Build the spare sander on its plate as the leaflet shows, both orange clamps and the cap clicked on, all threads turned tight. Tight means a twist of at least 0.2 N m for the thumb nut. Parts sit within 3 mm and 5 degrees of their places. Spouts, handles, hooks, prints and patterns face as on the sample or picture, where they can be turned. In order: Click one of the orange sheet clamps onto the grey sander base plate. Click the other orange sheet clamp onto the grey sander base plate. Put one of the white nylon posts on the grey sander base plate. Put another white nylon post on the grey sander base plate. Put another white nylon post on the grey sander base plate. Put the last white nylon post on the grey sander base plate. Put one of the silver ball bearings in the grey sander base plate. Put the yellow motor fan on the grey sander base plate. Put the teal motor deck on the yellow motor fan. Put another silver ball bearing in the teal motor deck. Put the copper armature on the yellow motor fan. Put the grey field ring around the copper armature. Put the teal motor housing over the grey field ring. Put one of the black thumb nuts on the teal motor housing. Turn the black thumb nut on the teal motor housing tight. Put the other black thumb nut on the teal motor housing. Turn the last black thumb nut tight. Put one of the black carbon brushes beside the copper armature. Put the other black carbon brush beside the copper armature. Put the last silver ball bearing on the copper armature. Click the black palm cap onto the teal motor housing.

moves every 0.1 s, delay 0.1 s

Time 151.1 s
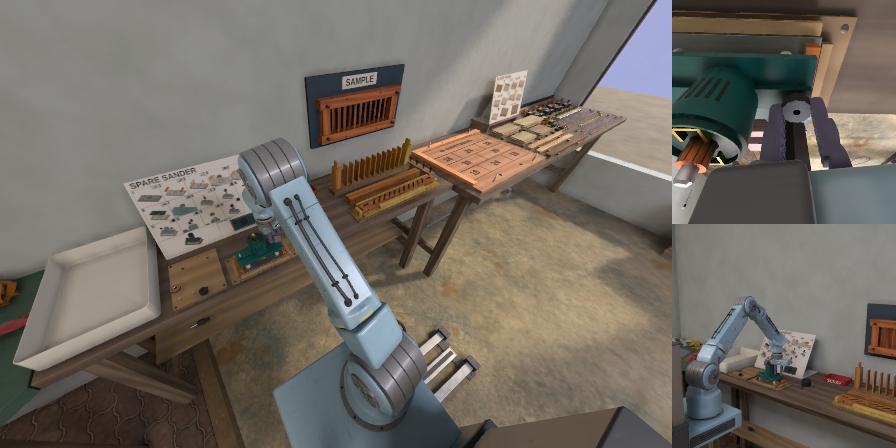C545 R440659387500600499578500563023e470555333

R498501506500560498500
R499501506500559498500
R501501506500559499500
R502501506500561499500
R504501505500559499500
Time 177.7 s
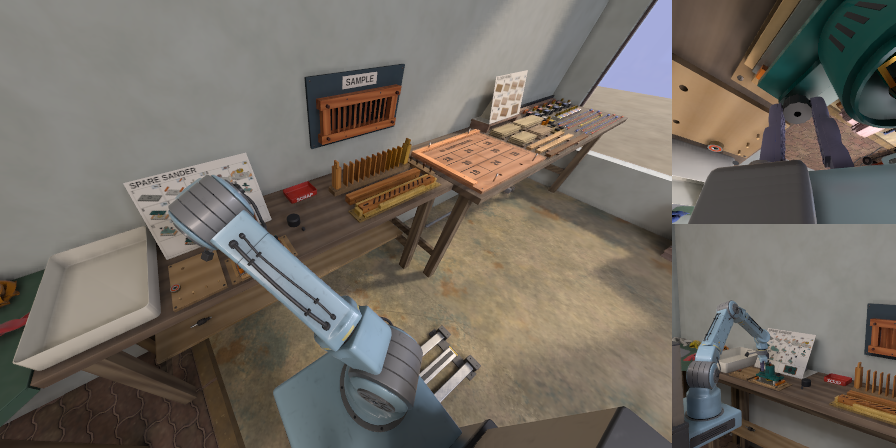C545 R411659372500600499599500489024e449562316

R502500504500543499500
R503501505500554500500
R504501505500560500500
R505501504500560499500
R506501502500560499500e483515483
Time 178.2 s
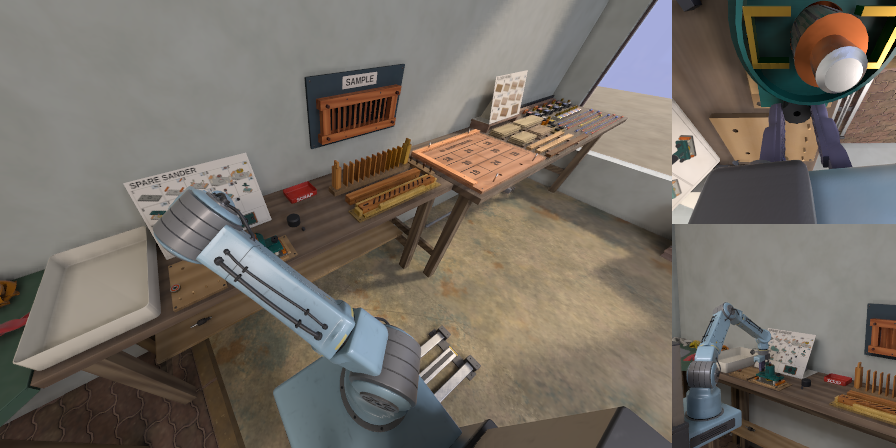C545 R412659374500600499560500420023e443567311

R506501501500558499500
R506501499499559499500
R506501498499561499500
R506501497499560499500
R505501496499560499500
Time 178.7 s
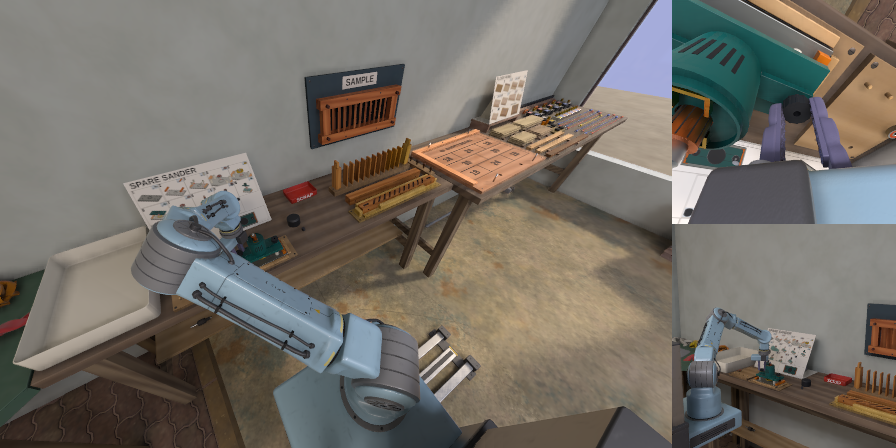C545 R415659374499600500453500411023e435575302

R504500495499559499500
R503500494499558499500
R502500495499547499500e488523487
R501500496500537499511e491519490
R501500498500520500500
